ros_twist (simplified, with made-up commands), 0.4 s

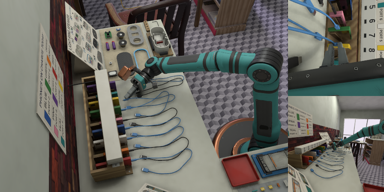R 690 -443 907, 88 40 -27, 20 20 96, 11. Camera 889 310 1964, -21 -55 -81, -92 39 -3

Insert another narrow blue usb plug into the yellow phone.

twist: {linear: {x: 0.013, y: -0.002, z: -0.003}, angular: {x: 0.25, y: 0.04, z: -0.02}}
gripper: {position: 0.000}
